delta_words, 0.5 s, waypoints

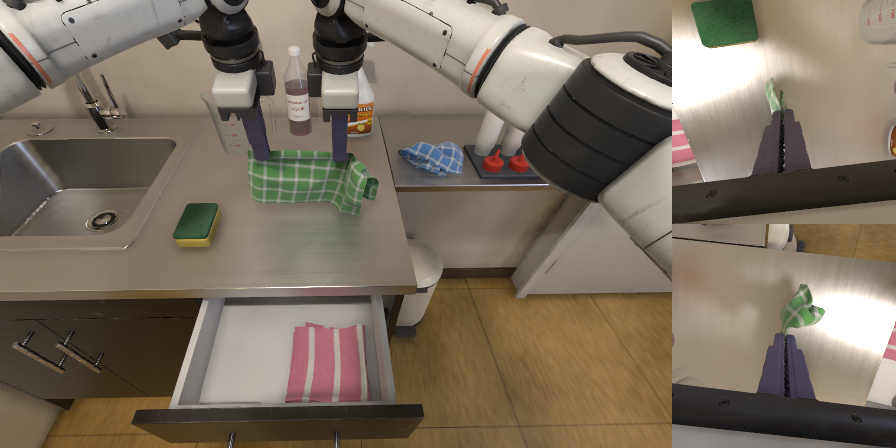R 6 310 481, 1 98 20, 0 20 -98, 2. L -133 308 481, 0 98 21, -1 -21 98, 3. Base. Head 0 46. Camera 1372, 0 72 70, 100 0 0

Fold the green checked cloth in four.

R down 1 away 2 tipaway 1 open 1 L down 1 away 2 tipaway 0 open 1 B500500500 E500500
